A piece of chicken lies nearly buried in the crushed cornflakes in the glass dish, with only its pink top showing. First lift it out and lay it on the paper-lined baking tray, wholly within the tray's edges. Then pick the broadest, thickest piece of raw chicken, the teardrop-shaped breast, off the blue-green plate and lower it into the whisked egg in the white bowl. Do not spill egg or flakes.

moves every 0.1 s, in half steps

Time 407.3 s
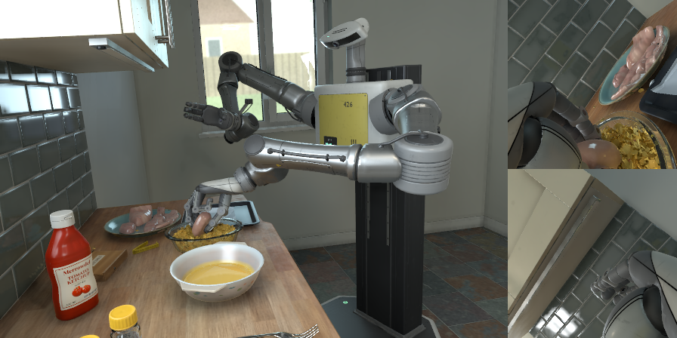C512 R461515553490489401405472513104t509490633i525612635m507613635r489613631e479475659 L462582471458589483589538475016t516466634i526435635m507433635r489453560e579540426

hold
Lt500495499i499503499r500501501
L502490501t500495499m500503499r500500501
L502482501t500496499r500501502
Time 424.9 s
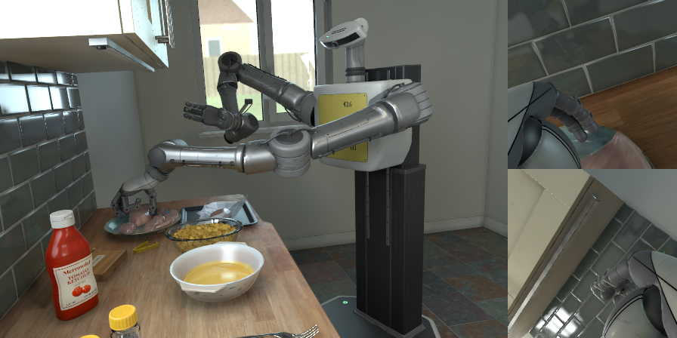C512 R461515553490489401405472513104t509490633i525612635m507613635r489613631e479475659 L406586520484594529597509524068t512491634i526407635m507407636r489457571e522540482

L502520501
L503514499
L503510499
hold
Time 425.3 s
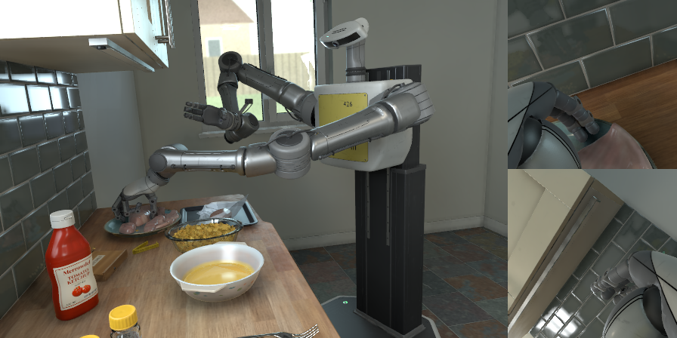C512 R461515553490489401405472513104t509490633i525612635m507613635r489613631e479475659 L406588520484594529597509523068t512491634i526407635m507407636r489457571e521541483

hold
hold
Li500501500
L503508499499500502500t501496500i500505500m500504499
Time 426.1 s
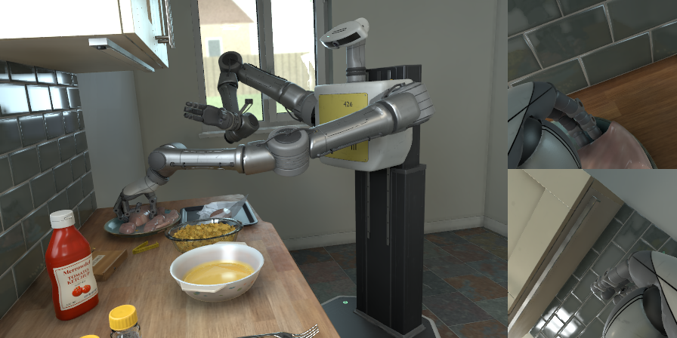C512 R461515553490489401405472513104t509490633i525612635m507613635r489613631e478475659 L406589520487595527597507523055t512488634i526417635m507417635r489457571e520540484

L500508500495502498500t501493500i499512500m500512500
L500508500494500499500t500497500i499501500m500501500
L503508499492500499500t501488499i499504499m500504498r500500498
L504508500490500498500t502480498i499507498m499507497r500500497
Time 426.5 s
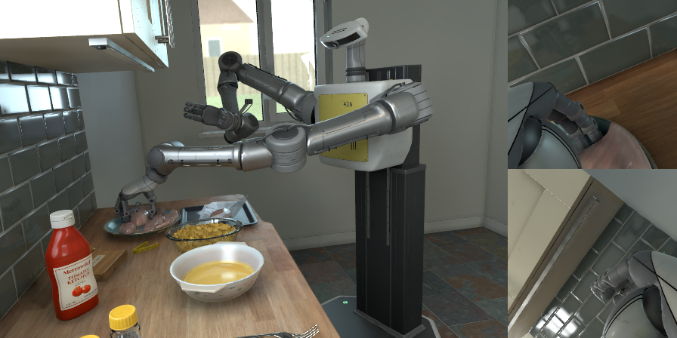C512 R461515553490489401405472513104t509490633i525612635m507613635r489613631e478475659 L406589520489597523597506522050t512487634i526421636m507421635r489457571e519538487

L503508499488500497500t502478497i499510498m499509497r500500497
L500508500490500498500t501480498r500500497
L502508501490500498500t501482497i499509498m500507498r500500497
L503508499492500499500t501482498m500507499r500500497
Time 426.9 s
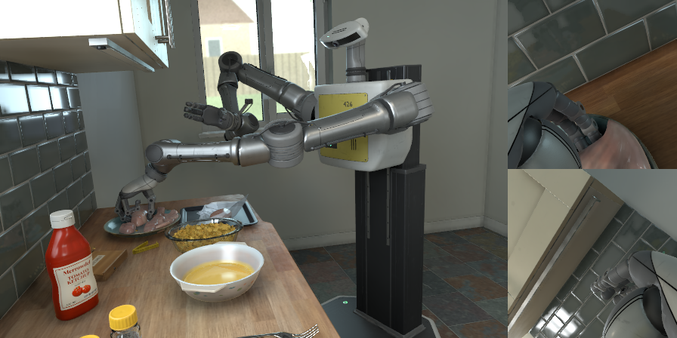C512 R461515553490489401405472513104t509490633i525612635m507613635r489613631e478475659 L406589520492598516597505522041t513482633i525424635m506424634r489457566e518535490

L503508499494500499500t501482498r500499497
Lt501483498i499508499m500508498r500499497
L503508499497500501500t501482498i499509499r500499497
Lt501482497m500508498
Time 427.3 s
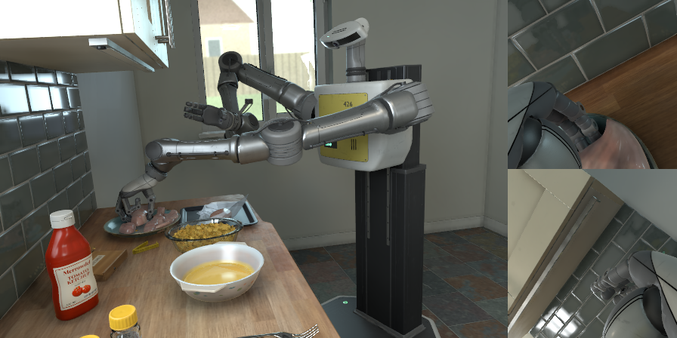C512 R461515553490489401405472513104t509490633i525612635m507613635r489613631e478475659 L406589520493599513598505522039t514480634i525425635m507425635r489456563e517534491

Lt501482497i499510498m500508498r500499498
L503508499t501482497m500509498
Lt501482497r500498499
Lt501481497
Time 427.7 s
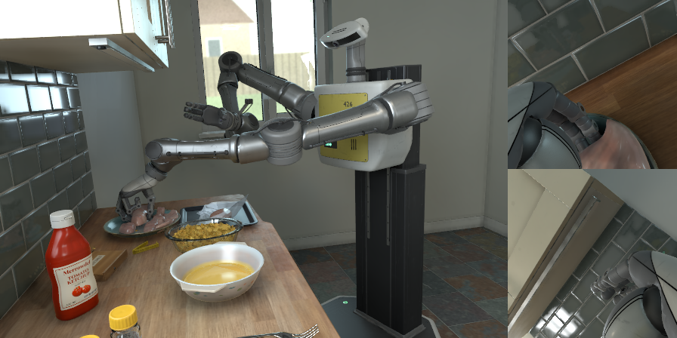C512 R461515553490489401405472513104t509490633i525612635m507613635r489613631e478475659 L406589520493599512598505522037t514480634i525426635m507427635r489454561e517534491

Lt501481497i499509498
Lt501481497
Lt501481496i499510498m499508497
L503502499t501481496
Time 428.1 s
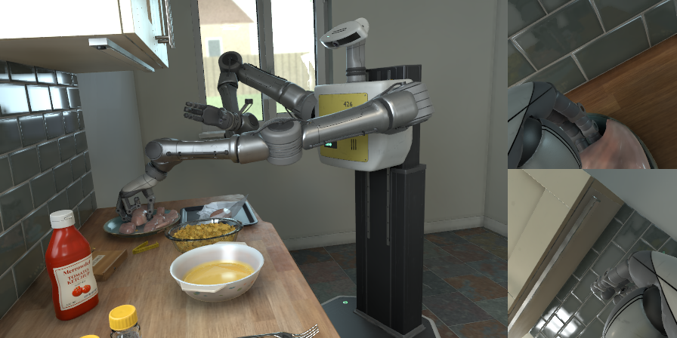C512 R461515553490489401405472513104t509490633i525612635m507613635r489613631e478475659 L406589520493599512598505522036t514479634i525427635m507427635r489453560e517534491

L503496499t501481496
L504478500t501482497
L506460501t501482497
L509450500t501484497i499509498
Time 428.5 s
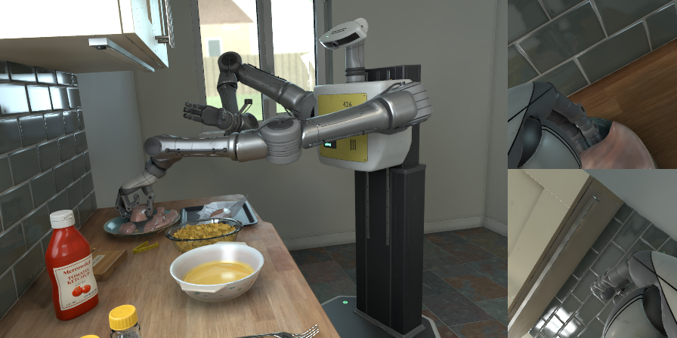C512 R460515553490489401405472513104t509490633i525612635m507613635r489613631e479475659 L406586520492599512598505522035t514478634i525427635m506427635r489453560e517533489

L511450500t501489499i500507499m500506499
L509466500t501488498
Lt501485497i499509498m500508498
Lt502481497i499510498m500510497
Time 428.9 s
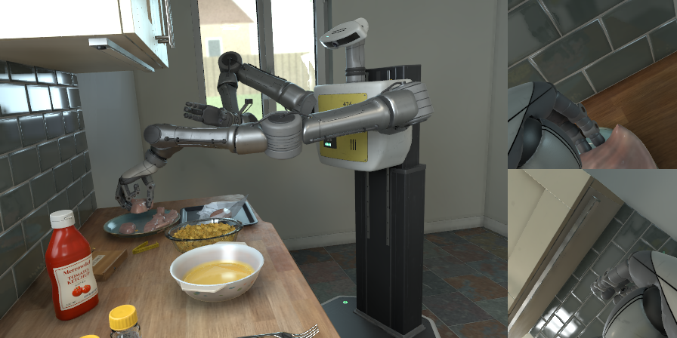C512 R461515553490489401405472513104t509490633i525612635m507613635r489613631e479475659 L407579520492599512597505522037t514480634i526427636m507427636r489453560e518530487

Lt502479496i498511497m500510496
L504496500t502479496m500510496
Lt502479495i498511497m499510496
Lt502480495
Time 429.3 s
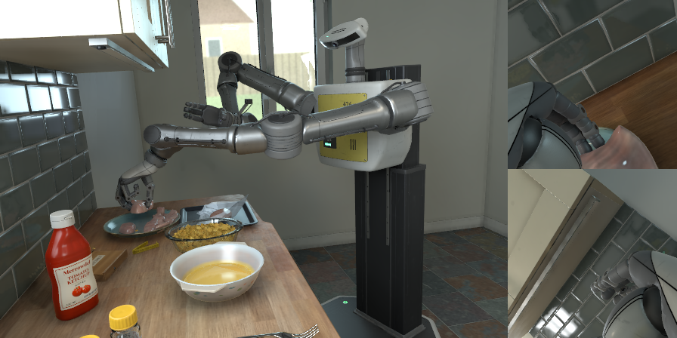C512 R461515553490489401405472513104t509490633i525612635m507613635r489613631e479475659 L407579520492599512598505522033t514478634i525429636m507428635r489453560e518530487

L507496499t502480496
Lt502480496
Lt502481496
Lt502480496m500510497
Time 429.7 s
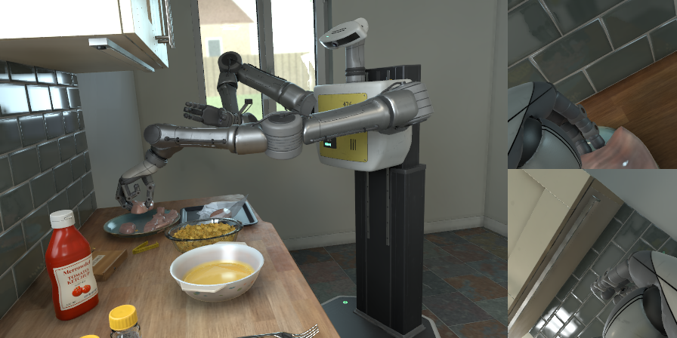C512 R461515553490489401405472513104t509490633i525612635m507613635r489613631e479475659 L407579520492599512597505522032t514477634i525430636m506428635r489453560e518530487

Lt502480496
Lt502480496
Lt502480495i499510497m500511496
Lt502480495
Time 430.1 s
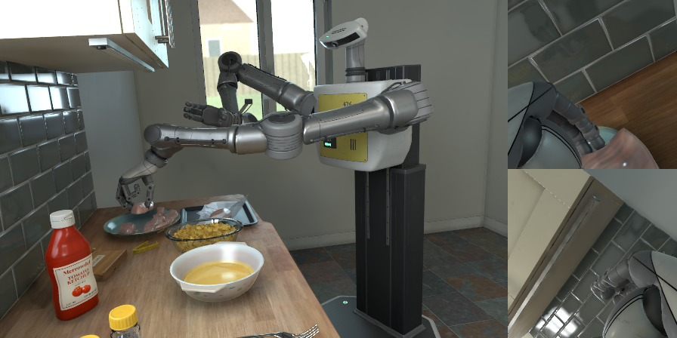C512 R461515553490489401405472513104t509490633i525612635m507613635r489613631e479475659 L407579520492599512598505522030t514476634i525431635m507429636r489453560e518530487

Lt502480495
Lt502481496i499509498
Lt502481496
Lt502481496
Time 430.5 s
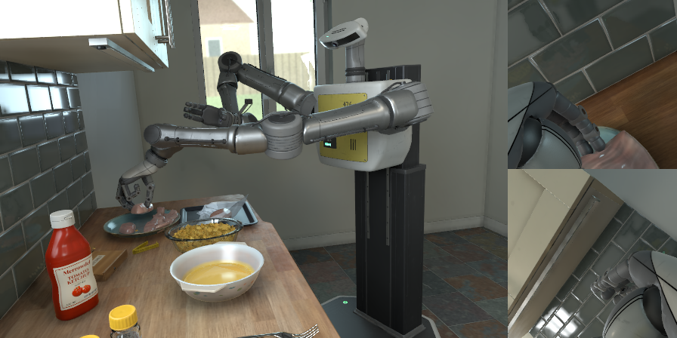C512 R461515553490489401405472513104t509490633i525612635m507613635r489613631e479475659 L407579520492599512598505522029t514476634i525433635m507429636r489453560e518530487

Lt502480495m499512496
Lt502480495i499509497
Lt502480495
Lt502482496i499507498m499511496
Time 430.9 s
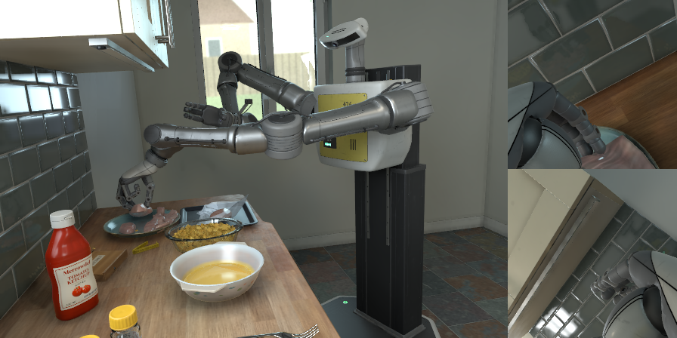C512 R461515553490489401405472513104t509490633i525612635m507613635r489613631e479475659 L407579520492599512598505522025t515474634i525437634m507429636r489453560e518530487

Lt501484496i500504499
Lt501487497i500501500m500510496
Lt499504502i501489502m500495501r500503508
hold
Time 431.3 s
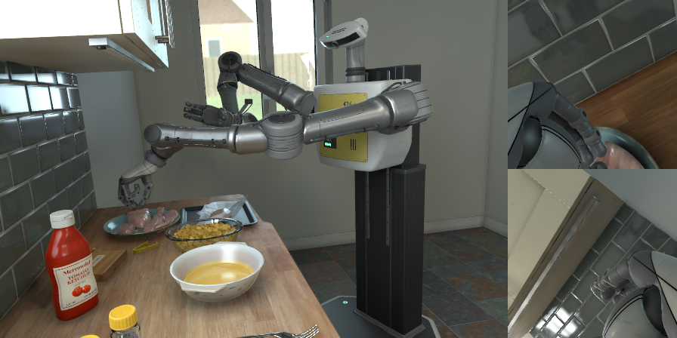C512 R461515553490489401405472513104t509490633i525612635m507613635r489613631e479475659 L407579520492599512598505522008t517462632i525438634m507437633r489454562e518530487

Lm500493502r500501506
Lr500501505
Lt500501500
Lt500503500i500498500m500497500
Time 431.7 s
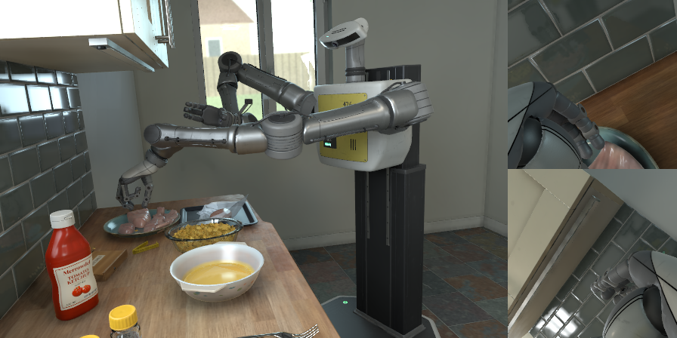C512 R461515553490489401405472513104t509490633i525612635m507613635r489613631e479475659 L407579520492599512598505522022t515468634i525430635m507430635r489457571e518530487

L504500500502498501500t499506500i500495500m500494500
L503500499502496501500t499509500i500492500m500491500
L503502497504494502500t498510500i500490500m500490500e499512506
L503502497504492502500t498511500i500489500m500489500
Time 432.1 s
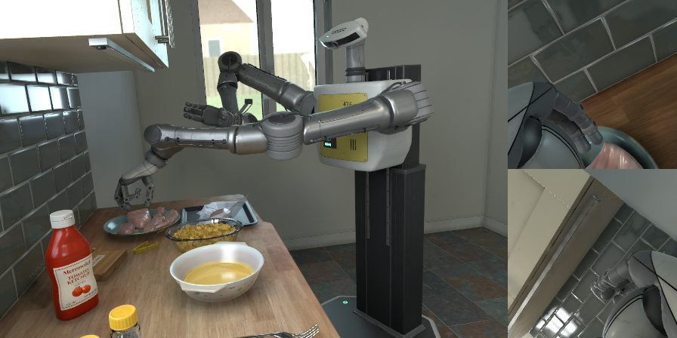C512 R461515553490489401405472513104t509490633i525612635m507613635r489613631e478475659 L407580520491599514597505524040t514477634i525422635m507421635r489457572e518531486

L504506495505488502500t498511500i500489500m500489500
L502506495506488501500t498510500i500489500m500490500
L502506495506488501500
L502504496506488501500
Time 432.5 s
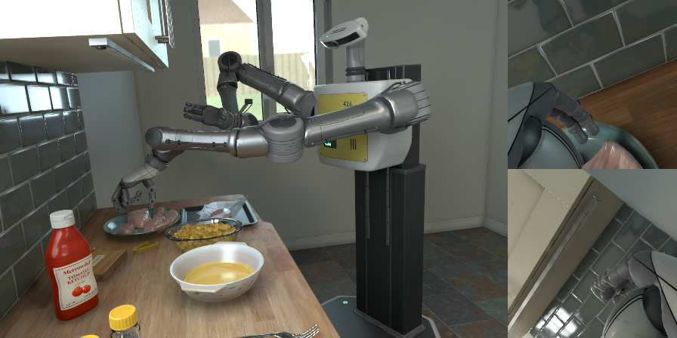C512 R461515553490489401405472513104t509490633i525612635m507613635r489613631e478475659 L407581519490598517595504532065t512489634i525408635m507409635r489457572e518532486

L502504496505490502500
L503504497504492502500
L503502497504492502500
L503504497
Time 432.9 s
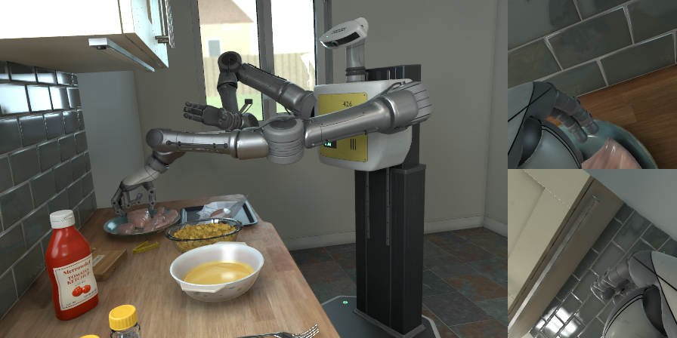C512 R461515553490489401405472513104t509490633i525612635m507613635r489613631e478475659 L407583518488597519592504538067t512490634i525407635m507408635r489457572e518533486

L505510498
L504514500500498500500
L504516500
L504516502500500500500
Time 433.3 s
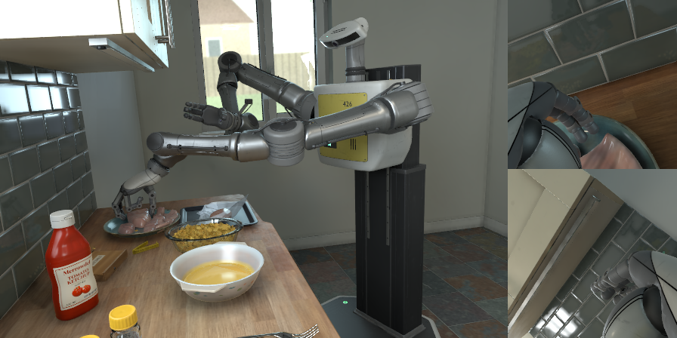C512 R461515553490489401405472513104t509490633i525612635m507613635r489613631e478475659 L407586518487597520592504540067t512490634i525407635m507408635r489457572e519534486

L503516499
L503512499
L503510497
L504508500
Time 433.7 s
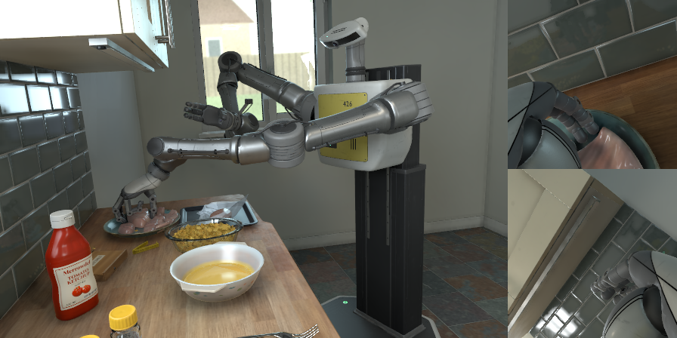C512 R461515553490489401405472513104t509490633i525612635m507613635r489613631e478475659 L407588518487597520592504540067t512491634i525407635m507408635r489457572e519535487

hold
hold
Lt500500499
hold
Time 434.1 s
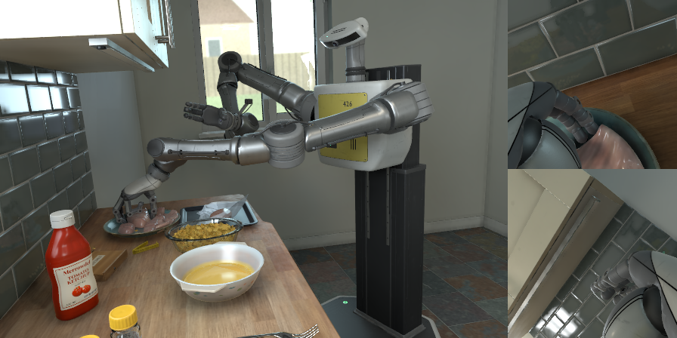C512 R461515553490489401405472513104t509490633i525612635m507613635r489613631e478475659 L407589518488597520592503540067t512491634i525407635m507408635r489457572e519536487

L503500499498500499500t500497500i500503500m500502500
L502500501493500497500t501494500i500507500m500506500
L502498501489500495500t501491501i500510500m500509500
L504498502489500495500t502488500i500510500m500511500
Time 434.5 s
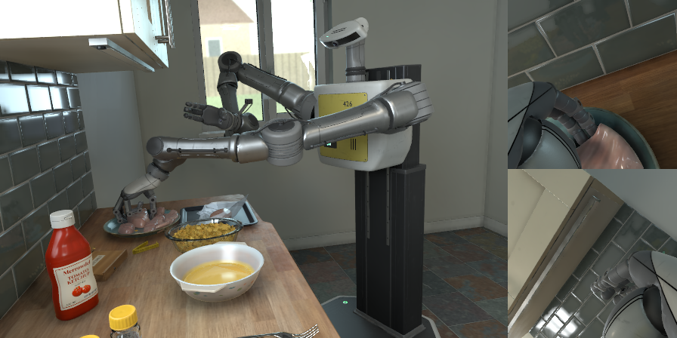C512 R461515553490489401405472513104t509490633i525612635m507613635r489613631e478475659 L407589519490598516592503540059t512488634i525413635m507413635r489457572e518534490

L502500501491500496500t502489500i500512500m500511500
L504500500493500497500t500501500i500512500m500512500
L504500502495500498500i500512500m500513500
L504500502495500498500t501493499i499502499m500503498r500500499
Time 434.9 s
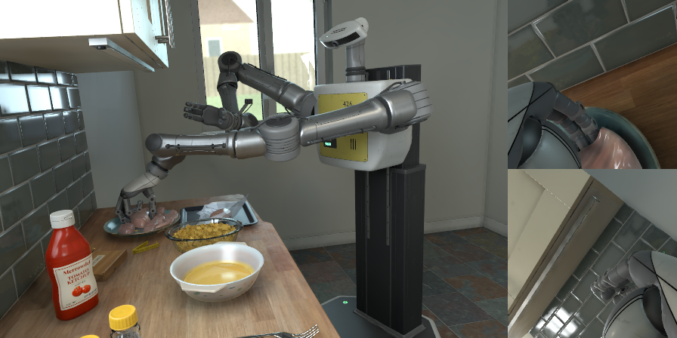C512 R461515553490489401405472513104t509490633i525612635m507613635r489613631e478475659 L406589518492599511592503539051t512490634i526423636m507422636r489457572e516532493

Lt502481498i499504498m499504497r500500497
L504500500496500498500t502473497i499507498m499507497
L504500500495500498500t502476497r500500497
Lt501480497m500509498r500500497e494486519
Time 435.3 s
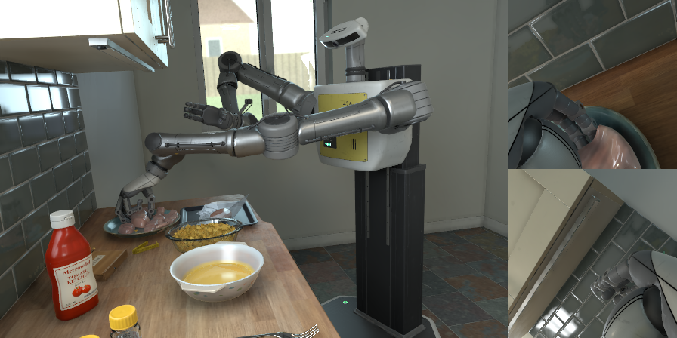C512 R461515553490489401405472513104t509490633i525612635m507613635r489613631e478475659 L407589518494600507592502539041t513481634i526423635m506423635r489457568e516531495

L504500502496500498500t501481496i499509498m500509497r500500497
L503498499496500498500t501481496r500500497
L504498502496500498500t501481497m500509498r500499497
Lt501482497i499509499r500499497e495490517
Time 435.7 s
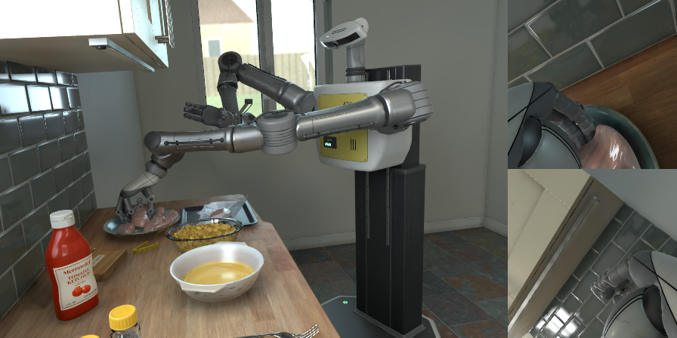C512 R461515553490489401405472513104t509490633i525612635m507613635r489613631e479475659 L407590518496600505592502539038t514478634i525425635m507424635r489457564e515529497

Lt501482497r500499497
Lt501481496i499510498m499510497
Lt501483496i499509498r500499498
Lt501482496i499509498
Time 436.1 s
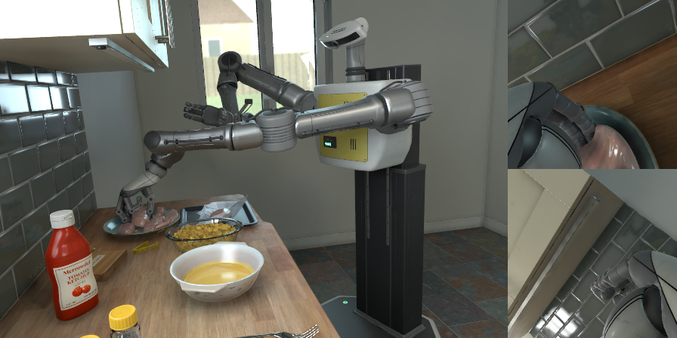C512 R461515553490489401405472513104t509490633i525612635m507613635r489613631e478475659 L407589518496600504592502539035t514477634i525426635m507426635r489455561e515527498

Lt501482496r500498499
Lt501482496
Lt501482496
Lt501482496
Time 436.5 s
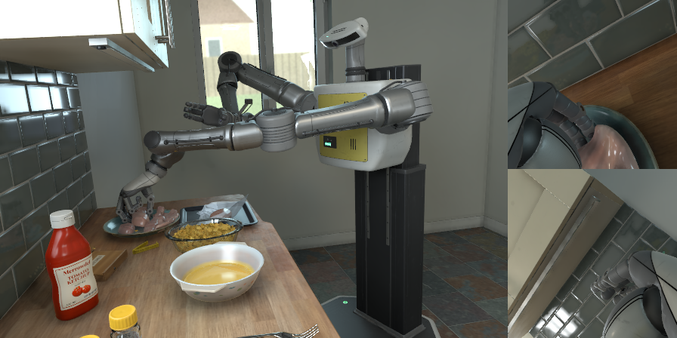C512 R461515553490489401405472513104t509490633i525612635m507613635r489613631e478475659 L407589519496600504592502539034t514477634i525426635m506426635r489454560e515527498

Lt501482496i499509498
Lt501482496
Lt501482496
L503500497t501482496
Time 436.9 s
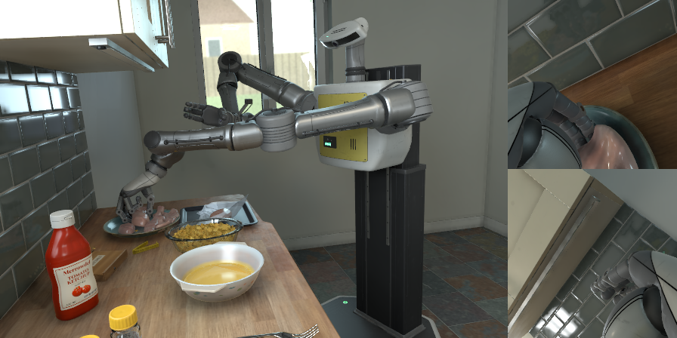C512 R461515553490489401405472513104t509490633i525612635m507613635r489613631e478475659 L407589519496600504592502539034t514477634i525427635m506426635r489454560e515527498

Lt501482496
Lt501482496m500509497
L504500500t501481496
Lt501481496
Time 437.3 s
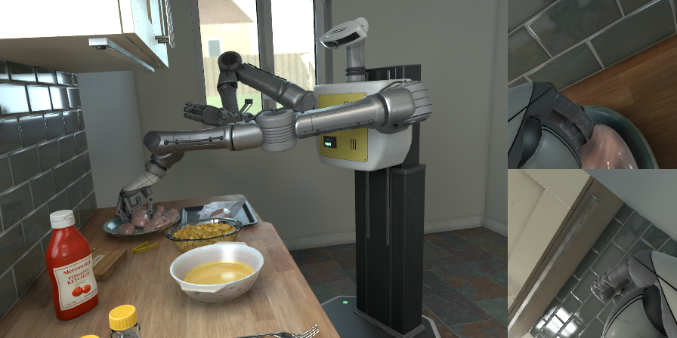C512 R461515553490489401405472513104t509490633i525612635m507613635r489613631e478475659 L407590518496600505592502539033t514476634i525427635m507427635r489454560e515527498

Lt501482496
Lt501482496i499509498
L504496500t501482496
L504490500t501482496
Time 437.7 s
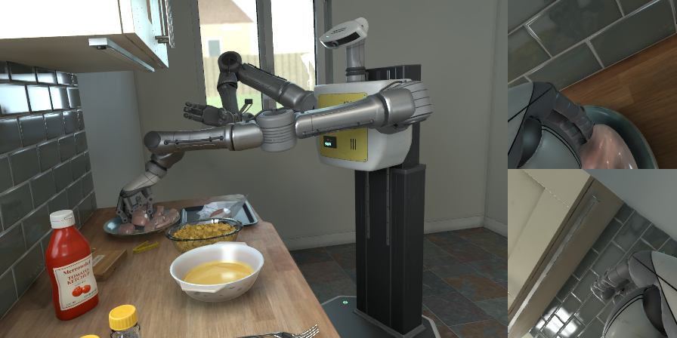C512 R461515553490489401405472513104t509490633i525612635m507613635r489613631e478475659 L407590518496600505592502539032t514476634i525428635m507427635r489454560e515527498

L504476500t501482496
L507458499t501484497i500507499m500508498
L509450500t501486497i500506499m500507498
L511450500t501488498m500506499
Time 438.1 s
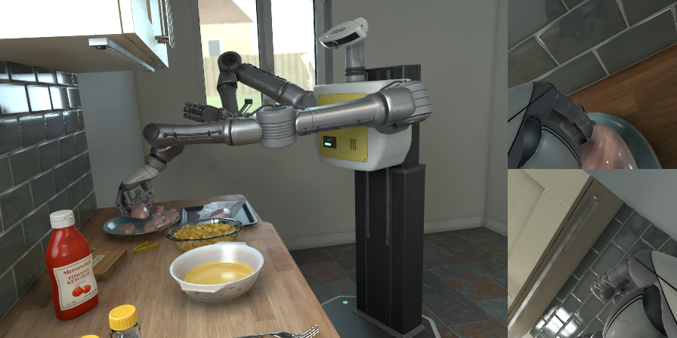C512 R461515553490489401405472513104t509490633i525612635m507613635r489613631e478475659 L407583518496600504592502539033t514476634i526428635m507427635r489454560e515524495

L509462500t501485497i499507498m499508498
Lt501483497i499508498m499509497
L504492500t502480496i499509498m499510497
Lt502480496i499509498
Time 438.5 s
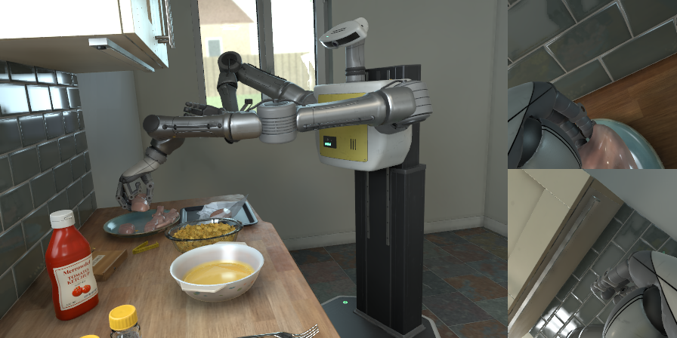C512 R461515553490489401405472513104t509490633i525612635m507613635r489613631e478475659 L408579518496600504592502539032t514476634i526428635m507428635r489454560e515522494

Lt502480496i499510498m500510497
Lt502480496
Lt502480495m500510496
Lt502480495i498510497m499511496
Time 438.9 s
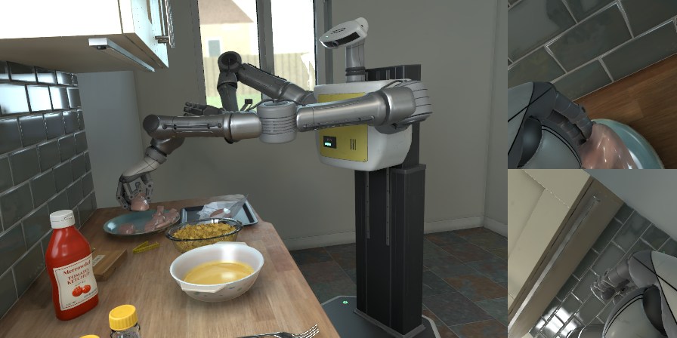C512 R461515553490489401405472513104t509490633i525612635m507613635r489613631e478475659 L408579518496600504592502539029t514474634i526430635m507429635r489454560e515522494

Lt502480495
Lt502480495
Lt502481495i499509498
Lt502481495
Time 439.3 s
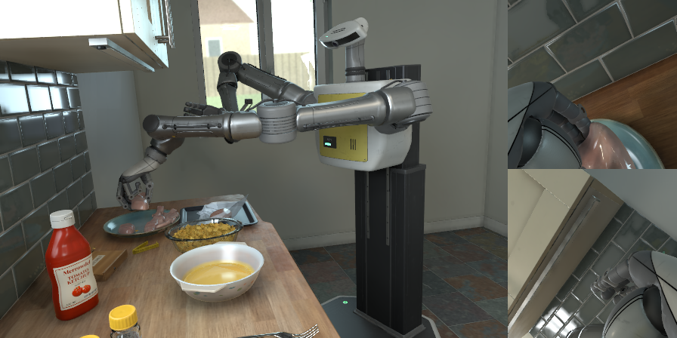C512 R461515553490489401405472513104t509490633i525612635m507613635r489613631e478475659 L408579518496600504592502539027t515473634i525431635m507430635r489454560e515522494

Lt502481495
Lt502481495
Lt502481495
Lt502481495
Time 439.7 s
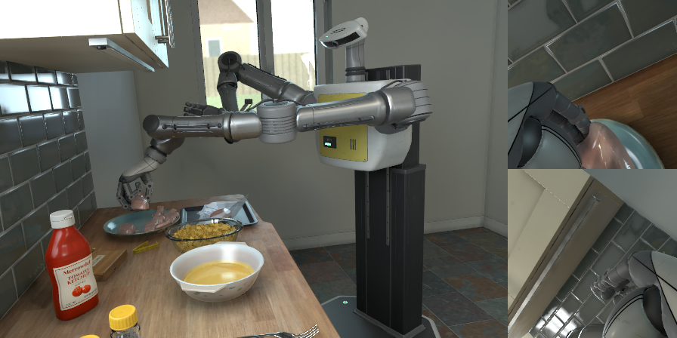C512 R461515553490489401405472513104t509490633i525612635m507613635r489613631e478475659 L408579518496600504592502539025t515472634i525431635m507431635r489454560e515522494

Lt502481495
Lt501482495
Lt501482495
Lt501482495i499508498
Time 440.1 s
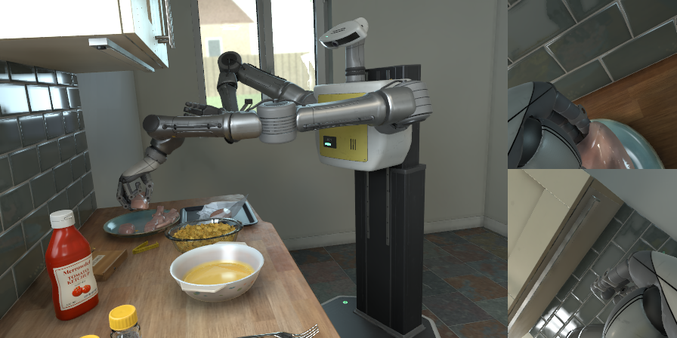C512 R461515553490489401405472513104t509490633i525612635m507613635r489613631e478475659 L408579518496600504592502539024t515472634i525432635m507431635r489454560e515522494

Lt501482495
Lt501482496i499508498
Lt501482496
Lt501483496i499508498
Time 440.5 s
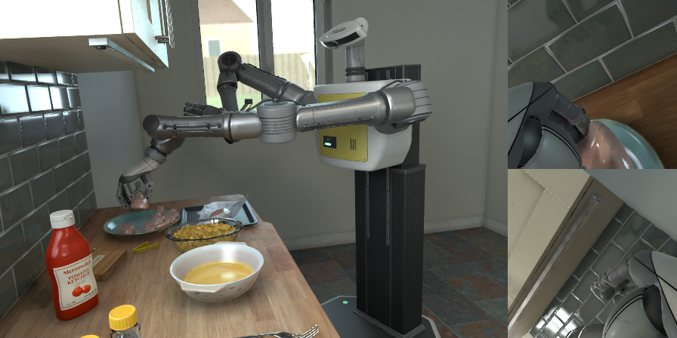C512 R461515553490489401405472513104t509490633i525612635m507613635r489613631e478475659 L408579518496600504592502539023t515471634i525432635m507432634r489454560e515522494

Lt501483496m500509498
Lt501485496m500508498
Lt501487497i500506499m500507498
Lt501490498i500505499m500505498
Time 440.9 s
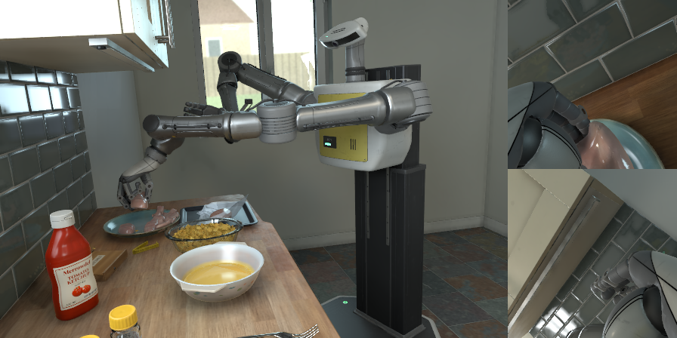C512 R461515553490489401405472513104t509490633i525612635m507613635r489613631e478475659 L408579518496600504592502539022t515471634i525433635m507433635r489454560e515522494

Lt500492499i500504500m500504499
Lt501493499r500500501
Lt501493499i499504499m499504499r500501502
Lr500501503
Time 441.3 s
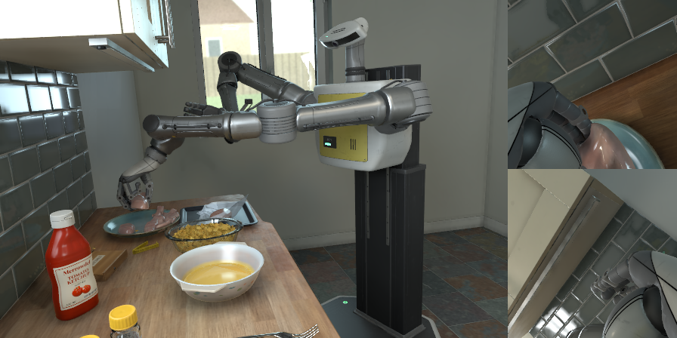C512 R461515553490489401405472513104t509490633i525612635m507613635r489613631e478475659 L408579518496600504592502539029t514476635i526431636m507431636r489454561e515522494

Lt501491499r500501504
Li500504499r500501504
Lt501491499m500504499r500501503
L510490493r500501503
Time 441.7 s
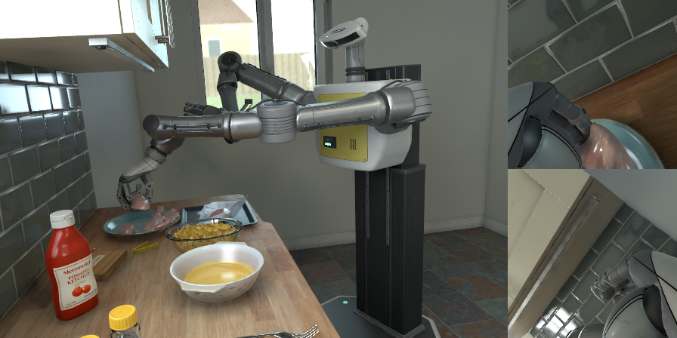C512 R461515553490489401405472513104t509490633i525612635m507613635r489613631e478475659 L408579518496600504592502539032t514478636i526431636m507430636r489455566e515522494

L516482483504498502500
L528472462510494507500r500501502e520490430
L542466444516492509500
L555468424518490510500t502490498r500500501
